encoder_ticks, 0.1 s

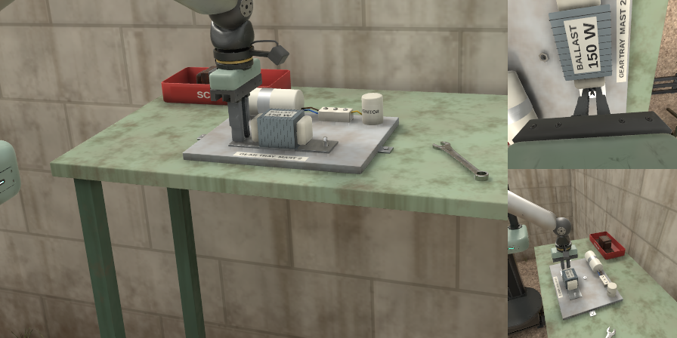R joints -7 55 53 90 -49 60 -104, 472 377 912, 0 0 -100, -2 -100 0, 12. Torso joints 544. Camera 1071 -877 1388, -39 84 -37, 92 39 -8
1963,2676,2652,3075,1490,2735,862,12,544

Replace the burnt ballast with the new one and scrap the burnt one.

1948,2661,2621,3075,1519,2719,1046,0,544
